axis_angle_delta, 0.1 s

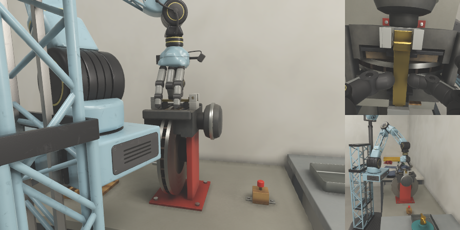R 425 1 347, 2 1 -100, -95 -30 -2, 19, tips 0 -24 158, 30 95 176, 0 18 161, -30 95 176. Base. Camera -250 -440 414, 82 55 -15, 56 -83 -2

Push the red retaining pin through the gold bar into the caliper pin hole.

position: 0.0 0.0 0.0; gripper: 3.3; thumb: 0.0 -0.8 0.0; index: 0.0 1.7 -0.9; middle: 0.0 1.0 0.0; ring: 0.0 1.9 -1.1
base: 0.0 0.0 0.0
